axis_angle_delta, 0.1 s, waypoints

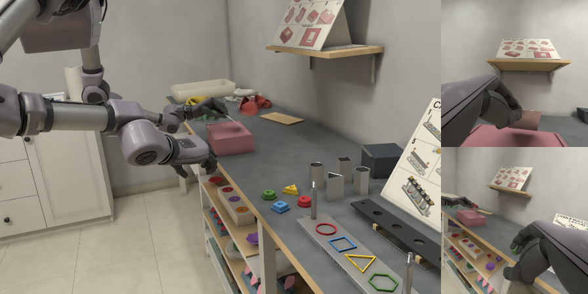R 271 -244 972, 13 51 -85, 87 35 34, 36, tips 15 21 125, 23 72 125, 5 72 125, -13 73 122, -34 73 109. L 482 350 943, 76 -47 -45, -63 -40 -66, 0, tips 15 -40 124, 21 -49 125, 5 -50 125, -11 -46 121, -28 -48 109. Base. Camera 192 -1097 1318, 17 93 -33, 98 -20 -8

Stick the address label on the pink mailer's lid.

right position: 0.0 0.0 0.1; rotation: 0.38 -0.78 -0.50 0.2; gripper: 3.6; thumb: 0.0 0.1 0.0; index: 0.0 0.0 0.0; middle: 0.0 0.0 -0.1; ring: 0.0 0.0 0.0; little: 0.1 0.0 0.0
left position: -0.2 0.0 -0.9; rotation: 0.23 0.94 0.25 0.1; thumb: 0.3 -0.9 -0.3; index: -0.1 0.6 -0.2; middle: 0.0 0.2 -0.1; ring: 0.0 0.0 0.0; little: 0.0 0.0 0.0
base: 0.0 0.0 0.0
